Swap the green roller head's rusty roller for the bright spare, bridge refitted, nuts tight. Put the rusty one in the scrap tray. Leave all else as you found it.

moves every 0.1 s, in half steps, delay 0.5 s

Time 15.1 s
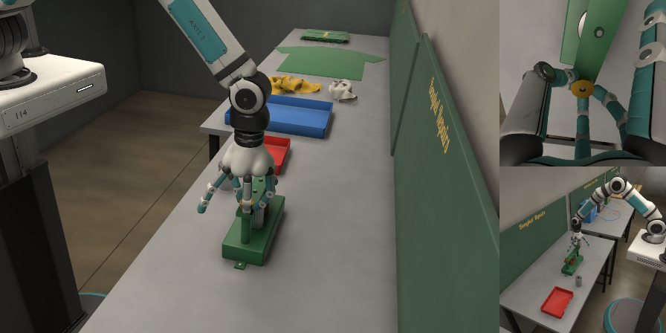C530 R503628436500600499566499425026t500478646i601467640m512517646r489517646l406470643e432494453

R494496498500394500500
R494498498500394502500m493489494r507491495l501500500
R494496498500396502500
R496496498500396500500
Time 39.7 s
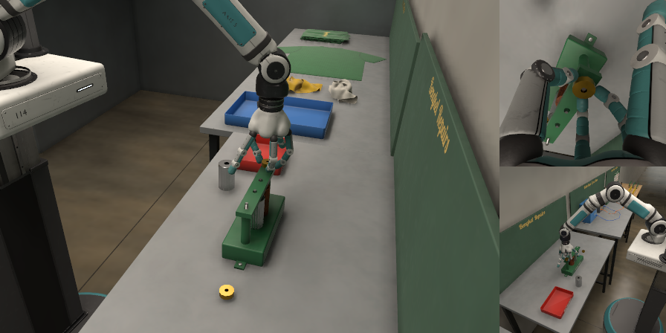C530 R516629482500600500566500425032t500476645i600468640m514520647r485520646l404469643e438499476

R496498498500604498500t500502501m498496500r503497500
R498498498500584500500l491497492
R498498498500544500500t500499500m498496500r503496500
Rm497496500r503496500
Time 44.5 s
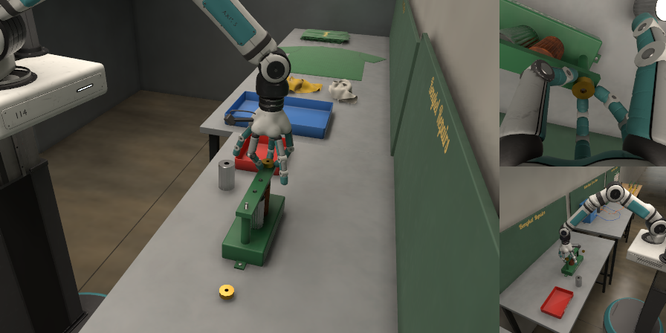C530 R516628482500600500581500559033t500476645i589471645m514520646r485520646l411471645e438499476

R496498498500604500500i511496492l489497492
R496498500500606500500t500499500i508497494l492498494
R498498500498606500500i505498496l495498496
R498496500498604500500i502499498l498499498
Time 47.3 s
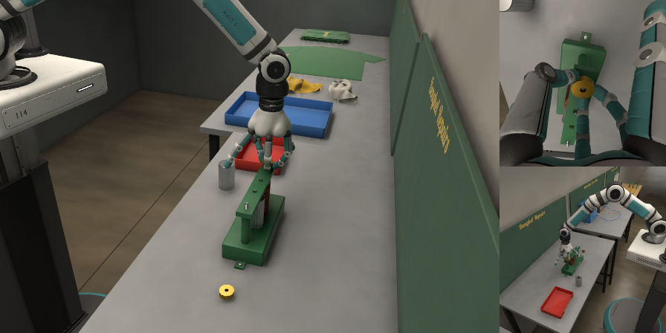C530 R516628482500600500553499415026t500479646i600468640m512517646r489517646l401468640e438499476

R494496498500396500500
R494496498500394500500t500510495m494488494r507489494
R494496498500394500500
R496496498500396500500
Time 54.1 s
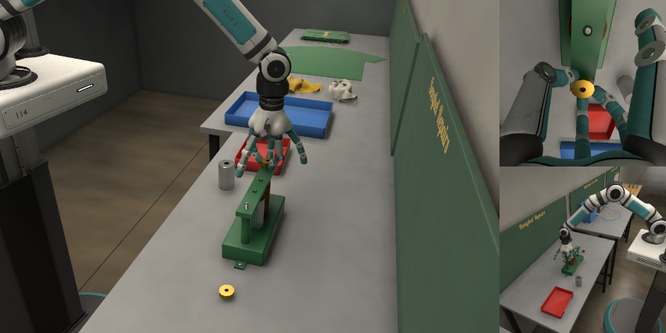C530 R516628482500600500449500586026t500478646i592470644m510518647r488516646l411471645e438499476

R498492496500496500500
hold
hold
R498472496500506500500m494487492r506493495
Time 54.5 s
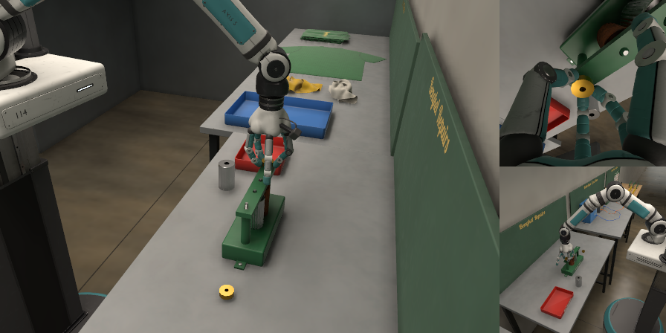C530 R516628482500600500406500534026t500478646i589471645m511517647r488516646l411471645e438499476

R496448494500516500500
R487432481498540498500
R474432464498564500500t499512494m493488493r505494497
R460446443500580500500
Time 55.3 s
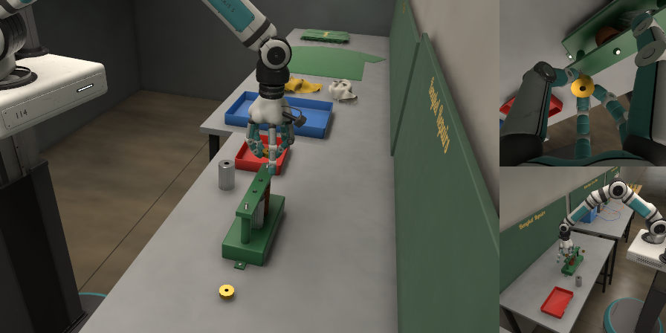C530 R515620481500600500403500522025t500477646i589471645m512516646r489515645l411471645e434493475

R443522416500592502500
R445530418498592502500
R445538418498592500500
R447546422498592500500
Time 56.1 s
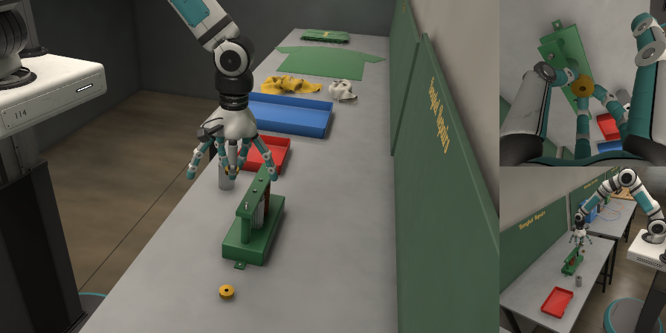C530 R493616447500600500506500600025t500477646i589471645m512516646r489515646l411471645e421482460

R465580450498592500500t499512494m492488493r504494497
R473588460500592500500
R478592470500588500500
R487584483498568500500
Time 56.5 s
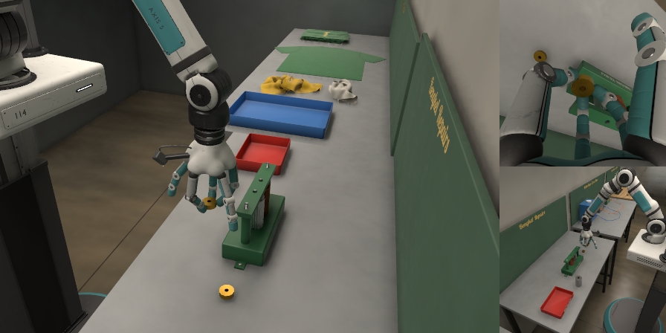C530 R482628430500600500569500573025t500477646i589471645m512516646r489515646l411471645e423485450

R494572494498544500500
R496550498500522498500
R496528500t500509496m495491495r504496498
R498508500t500503498m498497498r501499499
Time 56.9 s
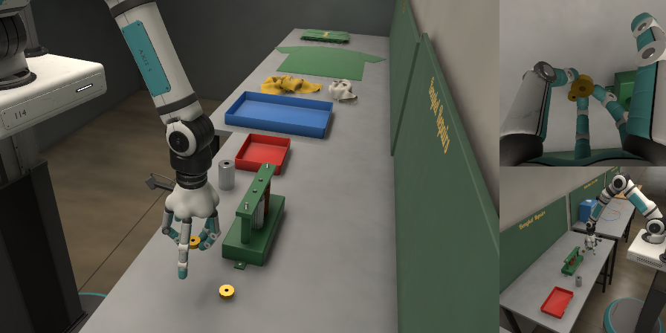C530 R476643420500600500598500520025t500477646i589471645m512516646r489515646l411471645e429495440

R498498500498500500500t500499500m500501500r500501500
hold
Rt500499500m501500500r499501500
Rm501500500
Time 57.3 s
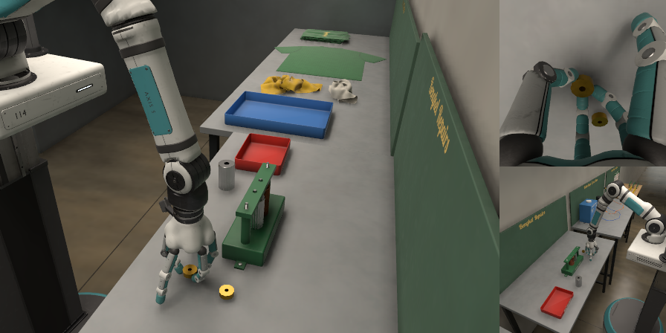C530 R474662417499600500597501475025t500477646i589471645m511516646r488515646l411471645e435507436

Rt500497500m502502500r498502500
Rt500494500i508497496m505506500r495507500l492497496
R498494500t500498500i511496494m502503500r498504500l489496494
R498484500t500497500i513496492m503504500r497505500l487496492
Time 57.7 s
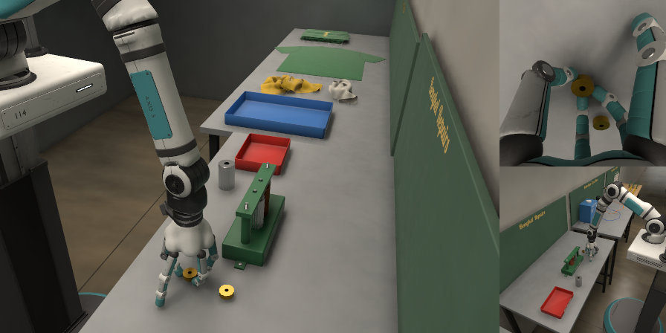C530 R474663417500600499597500474029t500475647i589471645m512518647r488516647l411471645e435508436

R498464500t500495500i513496491m504505500r496506500l487496491
R500434502t500492500i511497492m505507500r495507500l489497492
R504408506t500495500i508497494r496506500l492497494
R511390517i506498495l494498495
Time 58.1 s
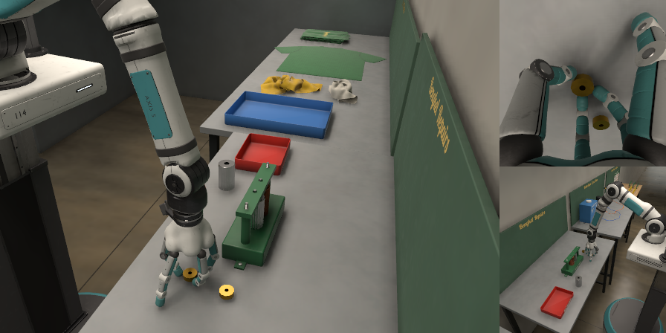C530 R474663417500600499597500474035t500472647i591471644m514520647r486519646l410471644e435508436

R522386530
R537392545m501501500l497499498
R550406559502502500500
R563426572i501500499
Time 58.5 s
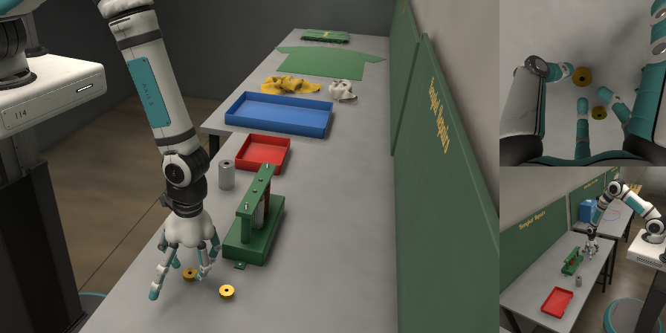C530 R474655417500600499597500474049t500466647i606466634m518526647r481526646l394466635e432502437

R573450583
R578476591
R578496593
R574514587500502500500l498499498
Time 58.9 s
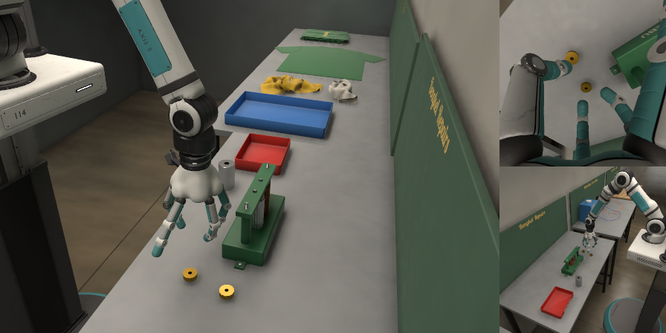C530 R479632423500600499597500474056t500464647i612464630m521529647r479529646l388463630e423487446

R561528574t500503500m498498500r501498500
R539536549t500505500m497496500r503496500
R520538525t500505500m497496500l499500499
R505538508t500502500m499498500r501499500
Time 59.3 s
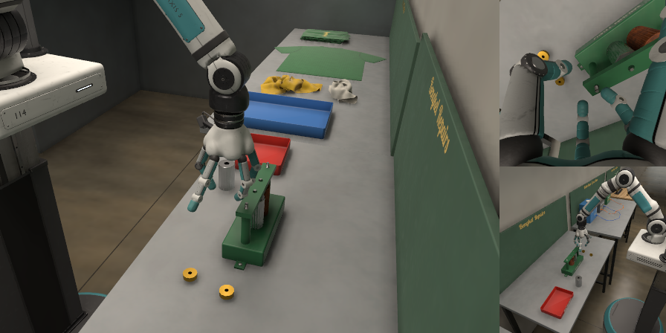C530 R493620438500600499596500473056t500464647i612464629m521529647r479529646l389464631e425485457

R498532500t500508497i498501502m496494498r504495498l502501501
R496516498t500502500i500499500m499498500r501498500l499500499
Rt500504500m497496500r502497500
Rt500497501m501501501r502498501
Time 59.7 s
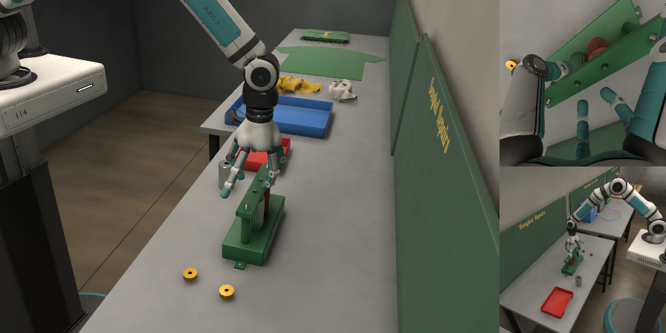C530 R509626457499600499596501472052t500466647i613464629m520528647r480528646l387463629e434494464

Rr502497500
Ri500501500r501499500
Rt500512495i498501502m494492496r505493496l499500499
Rt500523489i494502505m488484491r510485491l502501502
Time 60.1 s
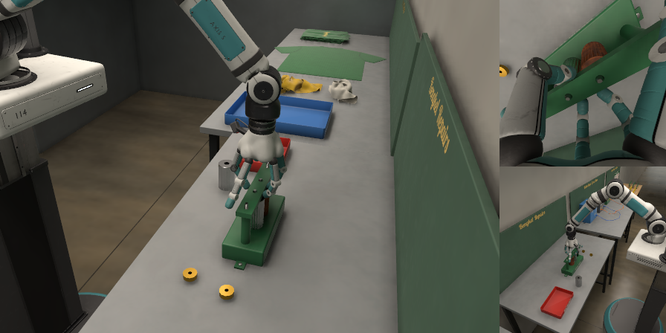C530 R510632459500600499596500472041t500473645i612464630m517523646r483524646l391464632e437498464

Rt500527485i494502505m485479487r514480487l505502504
Ri494502505l507502505
Ri494502505l507502505
Ri494502505m489480488r511480488l506502504
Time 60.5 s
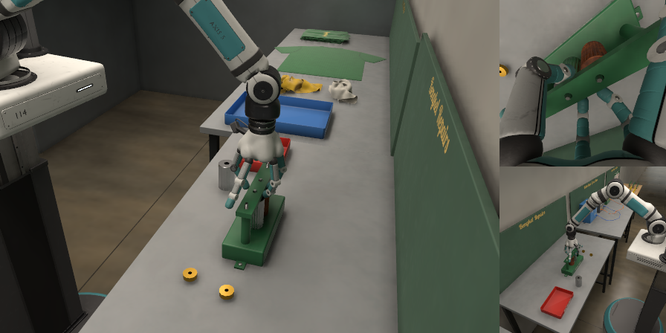C530 R510632458500600499596500472042t500470646i613463629m517523646r484523647l389464631e437498464

Ri494502504l506502504
Ri494502504r510480488l507502504
Ri494502504l507502504
R498492500i493502504m490480488l507502504
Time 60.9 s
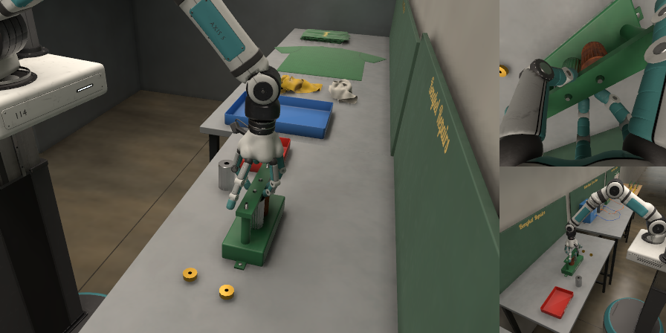C530 R510633458500600499596500472034t500476645i606465635m514521645r487521645l396466636e437498464

R498478500i494502504l507502504
R498462498
R498446498i497501501r509480488
R494446500i499500500m490479488
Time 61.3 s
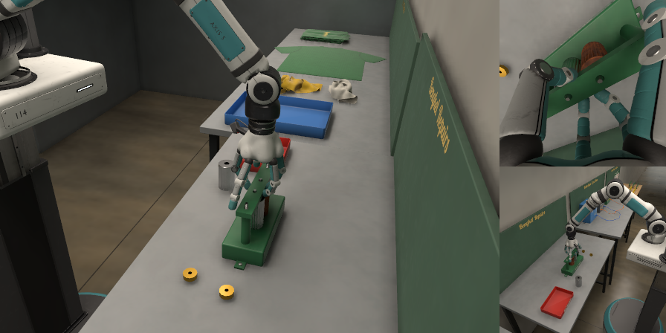C530 R510633458500600499596500472034t500476645i599468640m513521645r487521645l403469641e437498464

R486452503
R467472508i498501501m491479488
R443502514
R422530521
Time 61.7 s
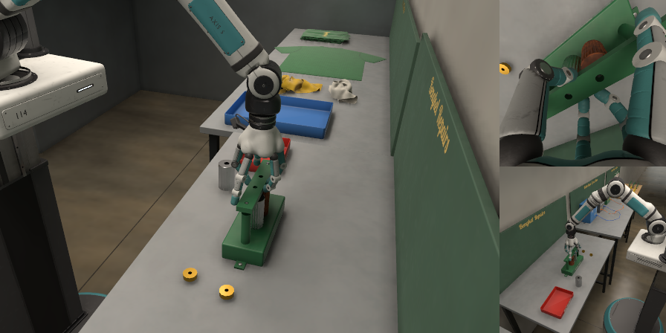C530 R510628458500600499596500473034t500475645i593470644m514521645r487521645l410471645e436496465

R412554524r508479489
R410568524
R412580522
R421586519
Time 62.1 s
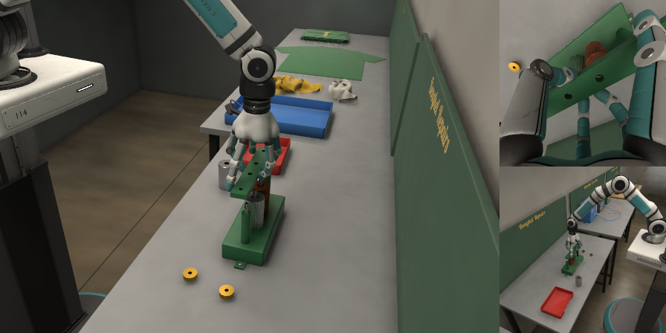C530 R505621460500600499596500472034t500475645i591470644m514521645r487521645l411471645e431490465

R433594516
R449592513
R472580506
R488560501t500525484m492479488r507479488
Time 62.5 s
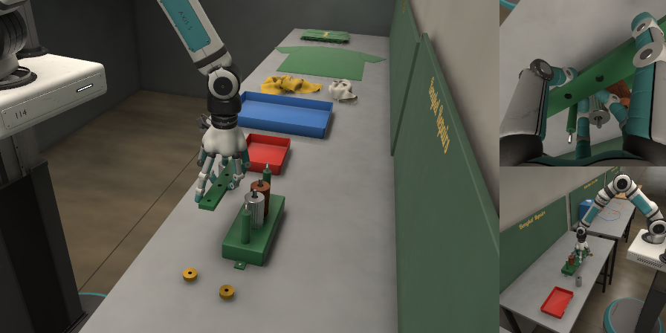C530 R487635465500600499596500472034t500475645i589471645m514521645r487521645l411471645e429488467

R496536500
R496520500t500516492m495487494r505488494
R498502500t500503499m499498499r501498499
Rt500499500m500501500r500501500
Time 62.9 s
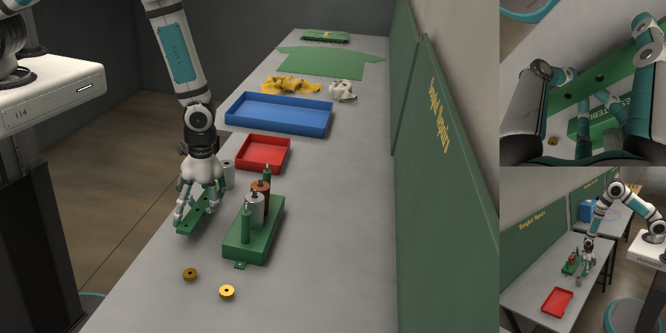C530 R475654468500600499596500472034t500475645i589471645m514521645r487521645l411471645e436497469

R498498498
Rt500499500m501500500r499500500
Rm501501500r499501500
Rt500497500m503503500r497503500
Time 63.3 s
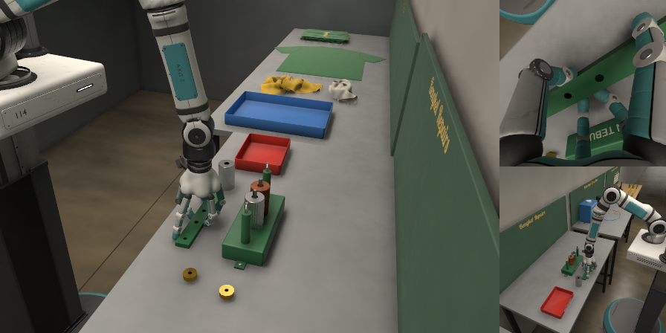C530 R474664469500600499596500473034t500475645i589471645m514520645r486520645l411471645e442504469

Rt500492500i511497494m507507500r493507500l489497494
Rt500495501i511496494m504503501r496503501
Rt500492501i513496492m504504501r496504501l487496492
R496486500t500490501i511496492m505506501r495506501l489496492
R498464500t500489500i510497492m506507501r494507501l489496492
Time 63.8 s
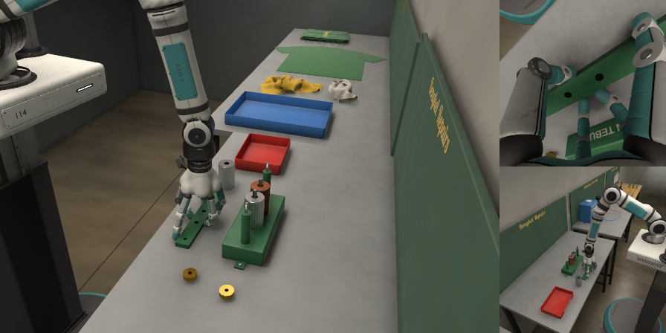C530 R474664469500600500596500472038t500472646i589471645m514522645r486522645l411471645e442504469

R506436498t500497500i509497493m503504500r497504500l491497493
R516408497t500502500i506498495m501501500r499501500
R534394496l497499497
R553394493
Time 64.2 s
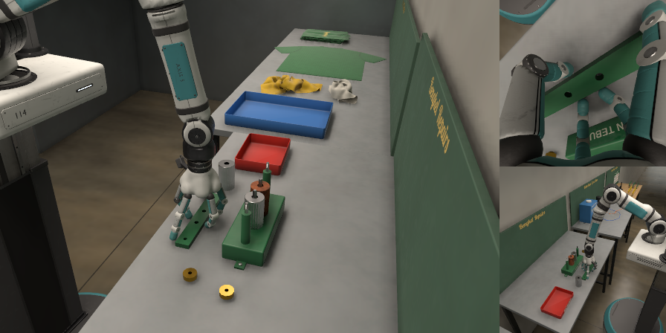C530 R474664469500600500596500472050t500466646i600468640m519527646r481527646l400468640e442504469

R569404493
R583414491
R593428490i500500499
R595450488
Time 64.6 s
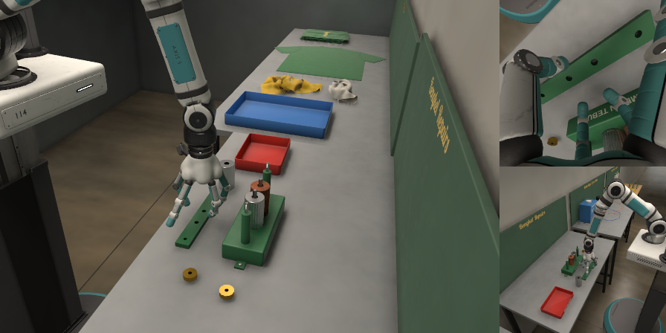C530 R475654469500600499596500473065t500458646i610464632m523532646r477532647l390464632e435495469

R583478489i501500499
R561508492i502499498
R536536494t500503500i503499497m498498500r502498500
R516562497t500502500m499499500r501498500
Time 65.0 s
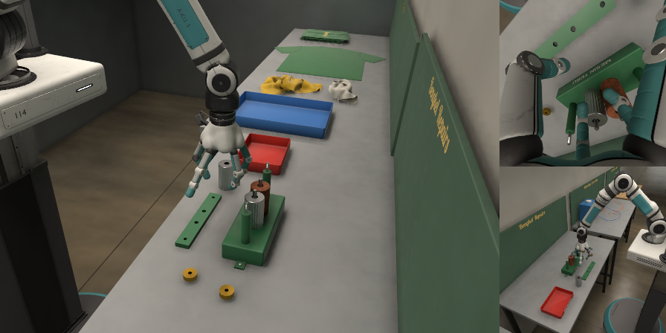C530 R488632467500600499596500473063t500460646i612463630m523532646r477532647l388463629e428487469

R502568498t500510497i501500499m495493498r505492498l503501503
R498556500t500502500i503499497m499499500r501498500l499500500
R496534500t500503501m498497501r502497501
R496514500t500501502m499498501r502498501l499500499
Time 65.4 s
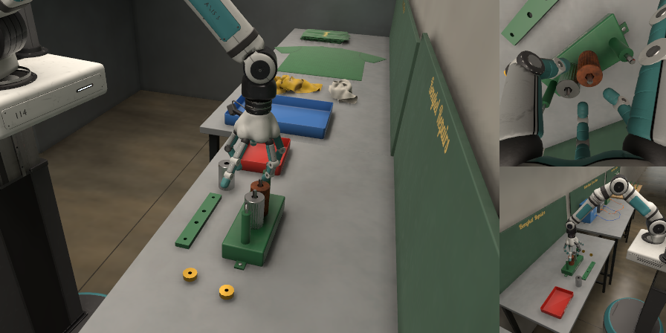C530 R507624465499600499596500472063t500460646i610464632m523532646r477532647l387463629e433493468

Rt500504500m498497500r503497500
Rt500505500m497496500r503496500
Rt500505500m497496500r503496500
Rt500500501m500500501r503496500
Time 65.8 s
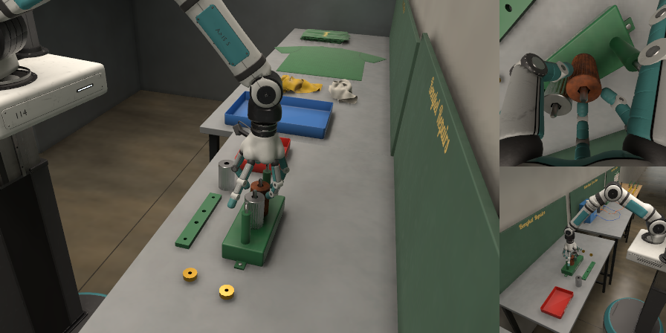C530 R511638465499600499596500472051t500467645i609464632m520528645r480527646l388464630e440502467

Rt500506498i502499498m497496498r503496498
Rt500517491i499500500m491488493r508488493l501500501
Rt500527485i497501503m486480488r514481488l504501503
Rt500528484i494502505m484479487r515479487l507502506
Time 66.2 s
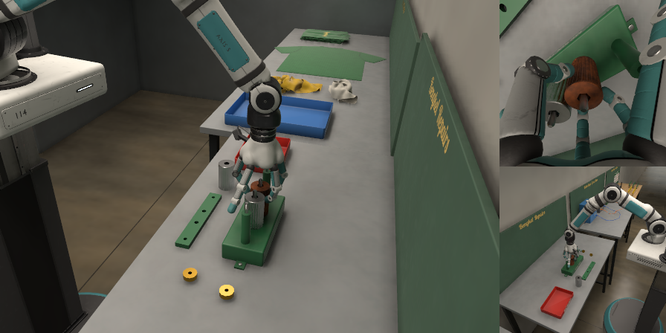C530 R511640465500600499596500472046t500469647i611464631m519526647r482525647l389464631e441503467

Ri494502504m485479487r515480487l506502505
Ri495502504l506502505
Ri494502504r515481487l505502504
Ri494502504
hold
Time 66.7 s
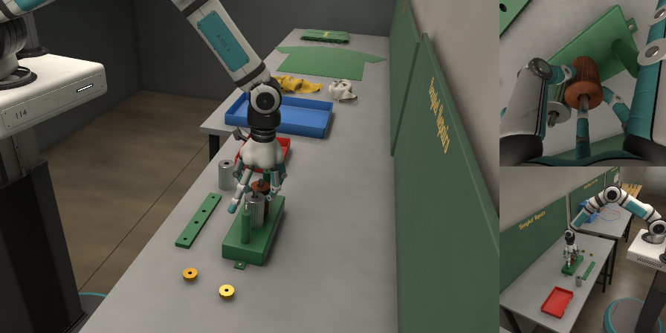C530 R511640465500600499596500473042t500472646i608465634m518525646r483523646l391464632e441503467

Ri495502503r516481487l502500501
hold
R498492500i496501502
R498488500l502501501
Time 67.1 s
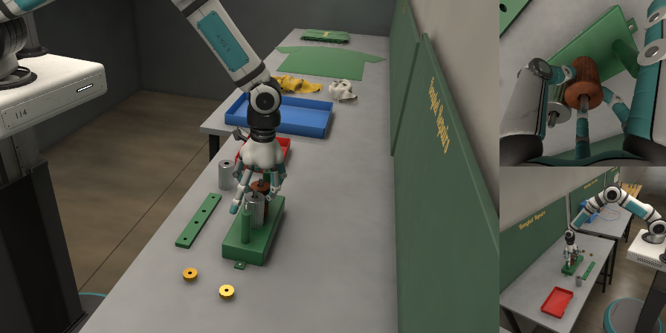C530 R511640465500600499596500472041t500472646i603467638m517524646r483522646l397466638e441503467

R498468500i497501501l503501502
R498444500
R498420500i497501501r516481487l503501502
R498408500
R498404500
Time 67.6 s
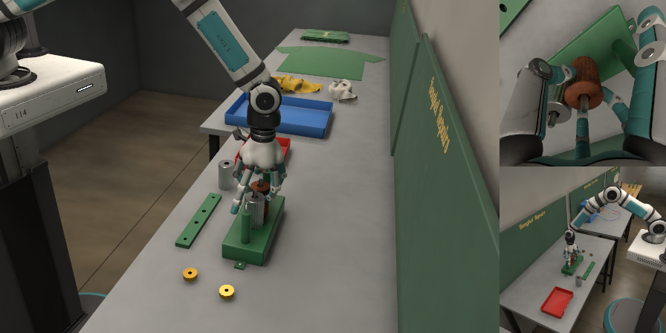C530 R511640465500600499596500472041t500472646i594469643m518524646r483522646l401467640e441503467

R498402500
R498412506
R499430516
R501456544
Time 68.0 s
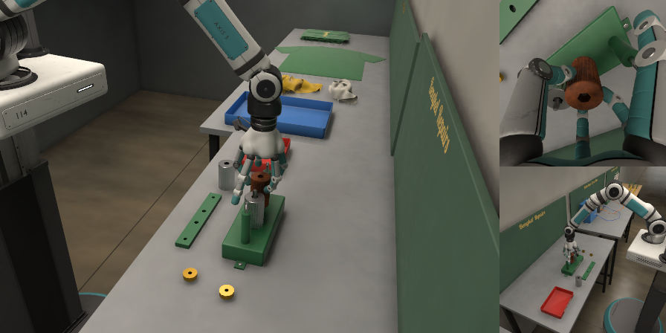C530 R511631465500600499596500472041t500472646i591470644m518524646r484522646l404468642e437497468

R503472576
R503490604
R504500617
R504510621
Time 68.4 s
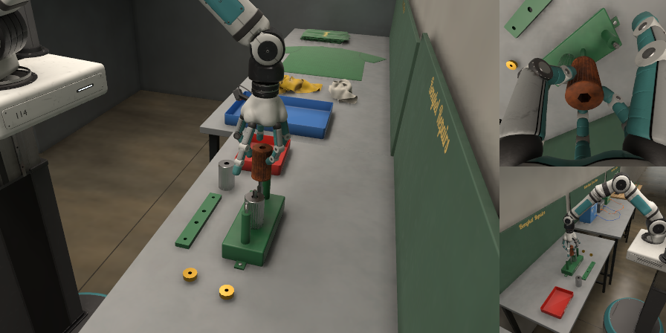C530 R511612466500600499596500472041t500473646i590471645m518524646r484523646l405469643e429488468

R504516619
R504520619
R504524619
R504528617
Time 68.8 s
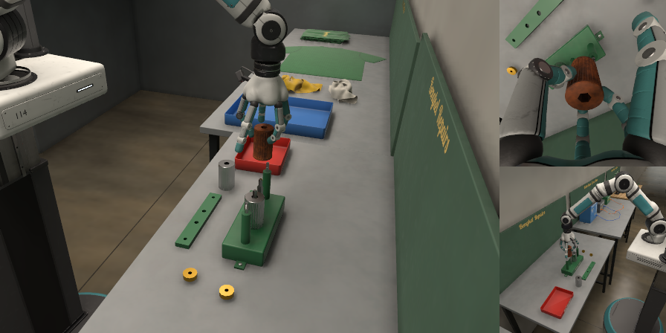C530 R512607481500600499596500472041t500473646i590471645m518524646r484523646l405469643e428487475

R502530614
R503534612
R505540611
R503548604
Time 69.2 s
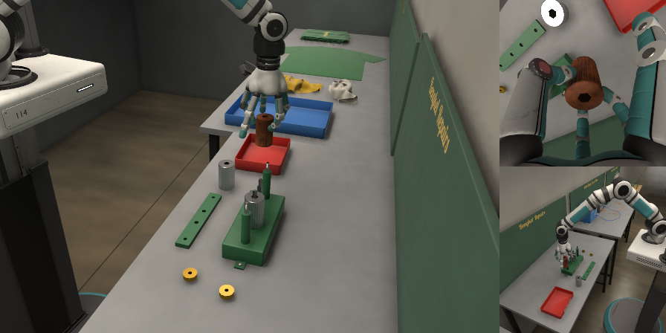C530 R514612508499600499596500472041t500473646i590471645m518524646r484523646l405469643e431493487

R502552594
R501548568
R499538538
R499518512m483480486r516482487
